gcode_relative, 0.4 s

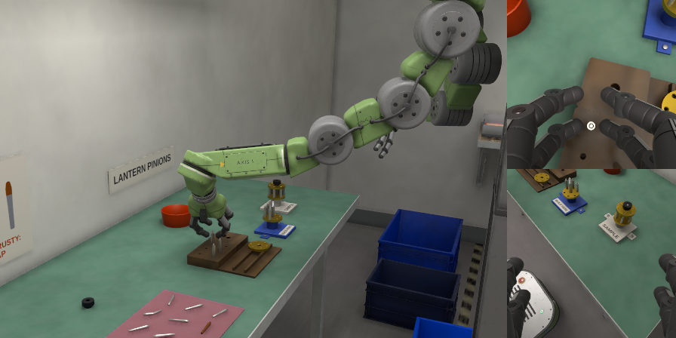R 321 -316 1017, 51 52 -68, 76 -64 8, 126, tips 18 -74 147, 18 74 147, -18 74 147, -18 -74 147. L 608 192 863, 12 -57 -81, -98 -22 1, 15, tips 18 16 146, 18 -16 147, -18 -16 147, -18 16 146. Base. Camera 4 1413 1407, 36 -89 -27, -92 -38 2

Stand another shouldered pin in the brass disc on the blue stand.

T2 G91 G1 X0.3 Y-0.3 Z0.1 A0.0 B0.0 C0.0 S7.4
T2 M100 (thumb) 0.0 -1.7 0.0
T2 M100 (index) 0.0 2.6 -0.9
T2 M100 (middle) 0.0 2.6 -0.9
T2 M100 (ring) 0.0 -2.7 -1.0
